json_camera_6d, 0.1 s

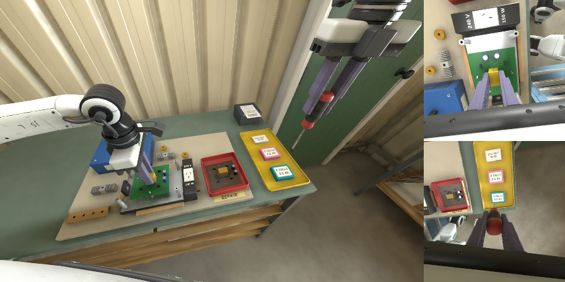R 257 -80 347, 0 71 71, 100 4 -4, 29. L -200 114 450, 0 70 71, 20 69 -69, 21. Base. Head 8 45. Camera 498, 0 -71 -71
{"right": {"position": [0.257, -0.080, 0.347], "rotation": [0.057, -0.707, 0.705, 0.998, 0.039, -0.042], "gripper": 0.029}, "left": {"position": [-0.200, 0.114, 0.450], "rotation": [0.979, -0.148, 0.142, 0.205, 0.694, -0.690], "gripper": 0.021}, "base": [0.000, 0.000, 0.000], "head": [0.138, 0.787]}

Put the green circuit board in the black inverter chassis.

{"right": {"position": [0.258, -0.081, 0.347], "rotation": [0.057, -0.707, 0.705, 0.998, 0.039, -0.042], "gripper": 0.000}, "left": {"position": [-0.200, 0.125, 0.460], "rotation": [0.979, -0.148, 0.142, 0.205, 0.694, -0.691], "gripper": 0.000}, "base": [0.000, 0.000, 0.000], "head": [0.139, 0.787]}
